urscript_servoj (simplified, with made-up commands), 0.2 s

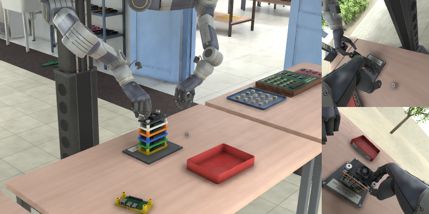R joints 19 78 -131 116 20 -75 121, 364 -50 962, 1 1 -100, 100 8 1, 22, tips 15 28 125, 24 65 125, 6 64 125, -10 40 66, -22 39 60. L joints 49 83 -127 84 -47 55 73, 380 189 946, 0 0 -100, 45 89 0, 22, tips 15 -28 124, 24 -65 125, 6 -65 125, -10 -40 66, -22 -39 60. Torso joints 735. Base. Camera 1619 -1251 1686, -64 67 -37, 72 69 1
right: servoj([0.3264, 1.3696, -2.2936, 2.0200, 0.3576, -1.3105, 2.1050])
right: rq_move(197)
right: set_thumb([0.015, 0.028, 0.125])
right: set_index([0.024, 0.065, 0.125])
right: set_middle([0.006, 0.064, 0.125])
right: set_ring([-0.010, 0.040, 0.066])
right: set_little([-0.022, 0.039, 0.060])
left: servoj([0.8560, 1.4568, -2.2084, 1.4592, -0.8246, 0.9553, 1.2738])
left: rq_move(198)
left: set_thumb([0.015, -0.028, 0.124])
left: set_index([0.024, -0.065, 0.125])
left: set_middle([0.006, -0.065, 0.125])
left: set_ring([-0.010, -0.040, 0.066])
left: set_little([-0.022, -0.039, 0.060])
set_torso([0.735])
set_base([0.000, 0.000, 0.0000])

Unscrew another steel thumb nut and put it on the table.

right: servoj([0.2076, 1.2065, -2.0989, 1.8940, 0.5496, -1.6838, 2.3592])
right: set_thumb([0.016, 0.028, 0.125])
right: set_index([0.023, 0.066, 0.125])
right: set_middle([0.005, 0.066, 0.126])
right: set_little([-0.021, 0.039, 0.060])
left: rq_move(199)
left: set_little([-0.022, -0.040, 0.059])
set_base([0.000, 0.000, -0.0003])
